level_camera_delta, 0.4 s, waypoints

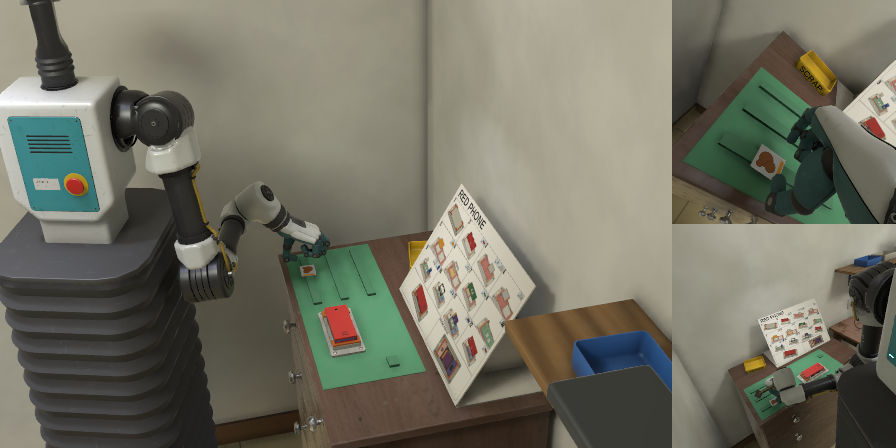R -136 1155 1788, 1 100 0, 98 -1 21, 26, tips 16 18 107, 16 75 108, 7 44 74, -10 40 66, -21 39 60. Base. Camera 1196, -3 51 86, 100 5 0

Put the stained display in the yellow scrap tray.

R502538498500507500501t500501500i500500501m500500500r500500500l500500500 B500500500
